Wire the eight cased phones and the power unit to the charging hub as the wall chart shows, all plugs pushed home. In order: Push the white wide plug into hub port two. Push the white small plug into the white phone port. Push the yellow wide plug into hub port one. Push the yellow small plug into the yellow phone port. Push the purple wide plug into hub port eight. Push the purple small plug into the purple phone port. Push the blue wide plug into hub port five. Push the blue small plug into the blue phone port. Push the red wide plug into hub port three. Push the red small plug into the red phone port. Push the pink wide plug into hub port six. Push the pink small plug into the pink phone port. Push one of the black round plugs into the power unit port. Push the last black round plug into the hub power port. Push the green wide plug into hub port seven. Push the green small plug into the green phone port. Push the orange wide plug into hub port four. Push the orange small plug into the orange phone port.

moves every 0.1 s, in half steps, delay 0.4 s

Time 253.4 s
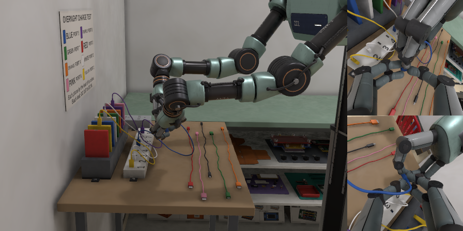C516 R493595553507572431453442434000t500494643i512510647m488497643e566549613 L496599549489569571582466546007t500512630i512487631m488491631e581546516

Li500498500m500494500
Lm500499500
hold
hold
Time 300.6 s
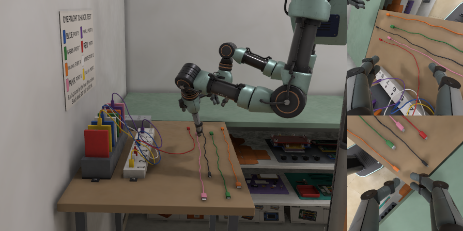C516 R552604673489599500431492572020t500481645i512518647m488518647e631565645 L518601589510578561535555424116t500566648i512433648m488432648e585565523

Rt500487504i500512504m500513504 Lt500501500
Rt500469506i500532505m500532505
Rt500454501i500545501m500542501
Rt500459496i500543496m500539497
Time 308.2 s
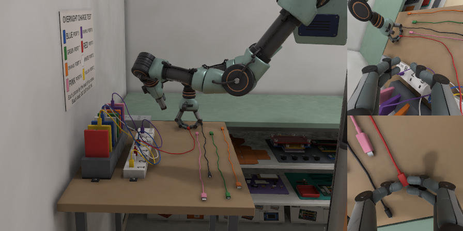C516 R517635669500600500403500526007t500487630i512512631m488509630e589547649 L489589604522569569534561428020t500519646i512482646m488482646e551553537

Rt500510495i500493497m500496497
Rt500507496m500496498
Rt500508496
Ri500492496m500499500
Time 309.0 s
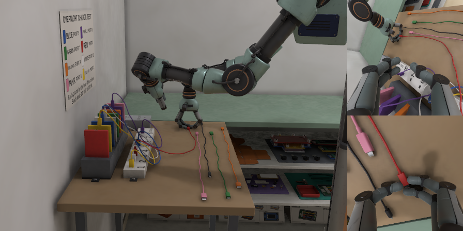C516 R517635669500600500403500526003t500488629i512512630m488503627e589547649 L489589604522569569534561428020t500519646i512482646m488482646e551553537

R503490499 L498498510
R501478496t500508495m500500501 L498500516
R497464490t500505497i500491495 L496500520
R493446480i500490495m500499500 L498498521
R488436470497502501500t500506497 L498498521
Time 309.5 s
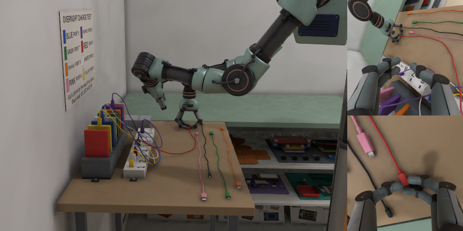C516 R518635669500600500403500526002t500488629i512513631m488503628e589547648 L489589604522569569534560428020t500519646i512482646m488482646e551553537

R482438463491508501500t500507496 L496500522
R483452461485512501500t500508495i500489494m500499499 L494500521
R479460460476514501500t500507496i500490495 L496502522
R480468462471518502500t500504498i500492496m500502501 L496502522
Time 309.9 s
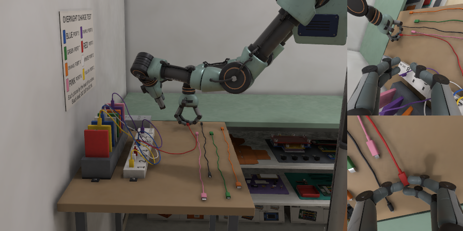C516 R516628667500600500403500526002t500488629i512513631m488502628e591549646 L488589609523569568534560428020t500519646i512482646m488482646e550551540

R481472465471520502500t500504497 L496500522
R483472461470520501500 L498500521
R482470459470520501500 L498498521
R482472459470518501500t500505497i500491495 L496498520
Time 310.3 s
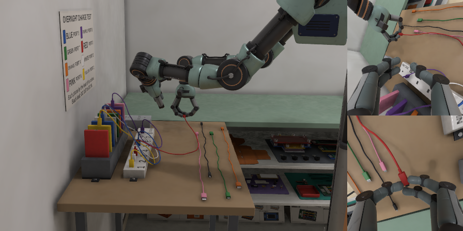C516 R512617658499599488406502533001t500489630i512513631m488501628e589548644 L487590613523569568534560428020t500519646i512482646m488482646e548549544

R481470460469518503500t500506497m500499500 L496500522
R482472463471520502500t500506496i500490494m500499499 L496500522
R483474461471520502500 L498500521
R482472459469520503500 L498500521
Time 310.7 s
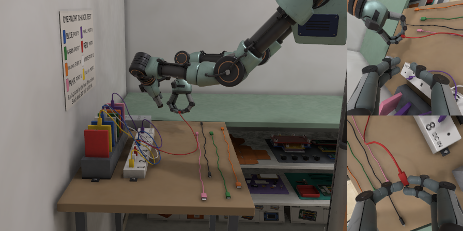C516 R507611650494594468412510546002t500488630i512513631m488503629e587546646 L486590618522569568534560428020t500519646i512482646m488482646e547547548

R482472459469520503500t500504498i500492496m500501501 L496500520
R484472459471518502500 L496500520
R488476465476516501500 L498498516
R492484476482510502500 L500498511
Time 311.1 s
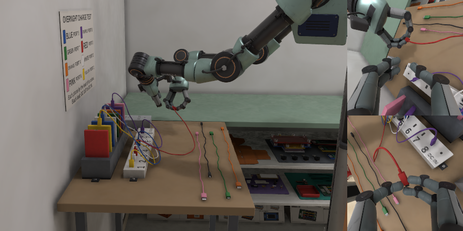C516 R502606641487585449419520555002t500488630i512513631m488502628e586545648 L484591623522569569534561428020t500519646i512482646m488482646e544544551

R496490488491506501500t500505497i500491495
Rt500506496m500500499 L504498501
Ri500490494m500499499
L503498499
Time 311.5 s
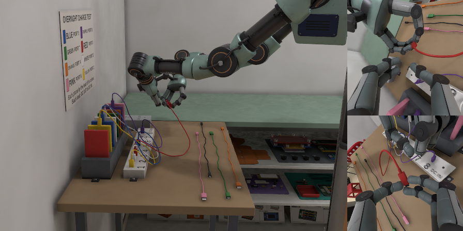C516 R498600632478573435426531560002t500488630i512512631m488503629e587546647 L483591628523569568534560428020t500519646i512482646m488482646e542540554

Rt500504498i500492496m500501501
hold
hold
L510498495502498501500
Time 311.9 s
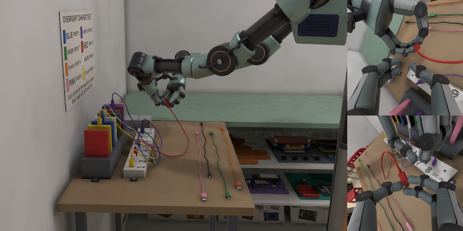C516 R497599631476570433428534561002t500488630i512512631m488503628e587546647 L483591629522569568534560428020t500519646i512482646m488482646e542540555

L520498493506494502500
L530500490507490503500
L535500488509488504500
L537500489509488504500
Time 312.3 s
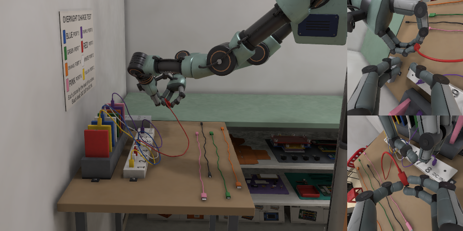C516 R497599631476570433428534561003t500488630i512512631m488503629e587546647 L483591628522569569534561428020t500519646i512482646m488482646e542540555

L534500490510490502500
R503498499 L523502496506494500500
L511504500t500496500i500504500m500504500
L505504504502500501500t500495500m500505500
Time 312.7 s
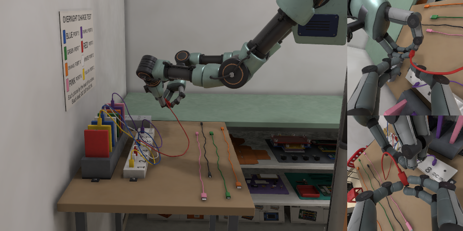C516 R497599631476570433428533561003t500488630i512512631m488503629e587546647 L488592626515566574537565434020t500519646i512482646m488482646e551549551

L505504504t500495500i500505500
L505502504t500495500i500505500m500505500
L506502502t500495500i500505500m500505500
Lt500495500i500505500m500505500
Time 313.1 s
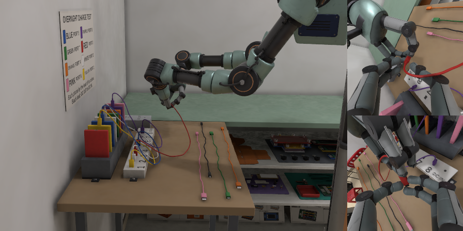C516 R497599631476570433428533561003t500488630i512512631m488503629e587546647 L492592626512563577540568438016t500517646i512484646m488484647e558554549

Lt500500499i500505500m500505500
L502500501t500501500i500500499m500505500
Lm500505500
Ri500492495 Li500499500m500505500
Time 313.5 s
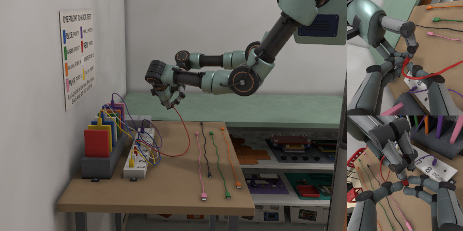C516 R497599631476570433428533561003t500488630i512512631m488503629e587546647 L493593627512563577539568438005t500511646i512489647m488490647e559554549

Rt500505497i500491495 L504498501m500505500
Rt500506496i500490494m500499499 Lt500488495i500508497m500508496
Rt500505497i500491495m500500501 Lt500476488i500518492m500516491
Rt500504498i500492496 L504500501t500475486i500520490m500516490
